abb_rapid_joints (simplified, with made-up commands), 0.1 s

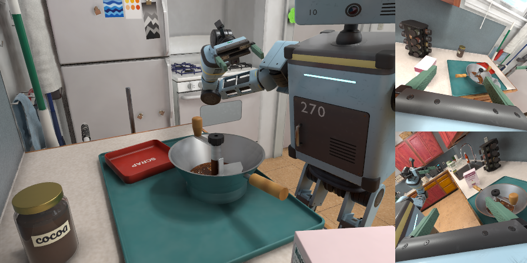R joints 57 56 -1 137 -70 66 18, 321 -166 320, 32 91 -26, 88 -39 -26, 110. L joints 41 78 34 133 -77 76 27, 328 326 389, 82 -48 -32, -48 -87 8, 110. Torso joints 502. Base. Camera 924 477 439, -51 -77 -37, -83 56 -3
T_ROB_R: MoveAbsJ [57.3,55.6,-0.9,137.2,-69.8,65.8,17.6], v10, fine, tool0;
T_ROB_R: g_MoveTo 110.0;
T_ROB_L: MoveAbsJ [40.9,77.7,33.8,133.0,-77.1,75.9,26.8], v10, fine, tool0;
T_ROB_L: g_MoveTo 110.0;
Set_torso [502.1];
Set_base [0.0,0.0,0.0];

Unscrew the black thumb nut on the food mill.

T_ROB_R: MoveAbsJ [64.2,56.9,-9.1,136.2,-73.5,66.4,27.7], v400, fine, tool0;
T_ROB_R: g_MoveTo 70.0;
T_ROB_L: MoveAbsJ [39.0,71.7,33.8,134.6,-79.6,75.9,20.6], v300, fine, tool0;
T_ROB_L: g_MoveTo 70.0;
Set_base [0.0,-0.1,0.0];
